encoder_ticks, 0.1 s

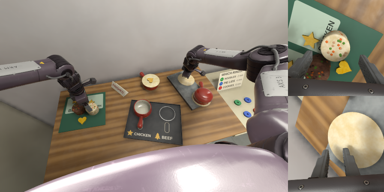R joints 87 45 -119 63 -47 -19 66, 648 -469 81, 38 -38 -84, -59 60 -54, 25. L joints 101 35 -126 87 -61 10 -112, 529 230 106, 0 1 -100, -96 -29 0, 86. Torso joints 846. Base. Camera 127 -17 685, 54 -12 -83, -22 -97 0
3034,2563,695,2762,1511,1837,2799,25,3196,2452,617,3035,1351,2160,775,86,846,0,0,2048

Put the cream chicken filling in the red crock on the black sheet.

3034,2562,695,2761,1511,1837,2799,25,3188,2448,616,3028,1357,2158,774,86,846,0,0,2048
